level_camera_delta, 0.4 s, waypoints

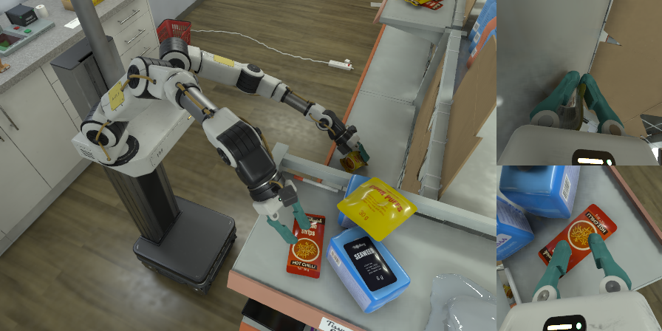R 70 567 309, 52 71 -48, -68 0 -74, 24. L 381 931 786, 68 47 -56, 36 -88 -29, 1. Camera 961, -3 77 64, 100 4 0

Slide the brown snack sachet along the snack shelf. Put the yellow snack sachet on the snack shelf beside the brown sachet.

R500500500 L500500500500500500521
